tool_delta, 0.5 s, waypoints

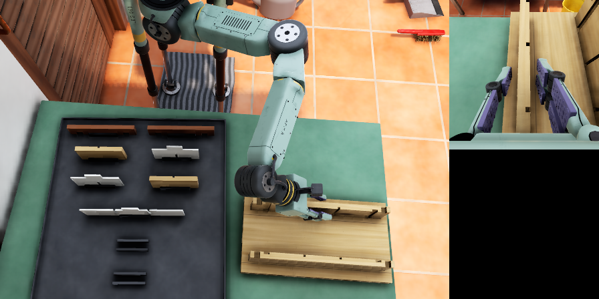R 254 969 244, 71 71 -4, -6 0 -100, 38. Base. Camera 1048, 2 93 38, 100 -2 0

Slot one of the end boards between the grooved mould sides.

R550501426488501512500 B500500500
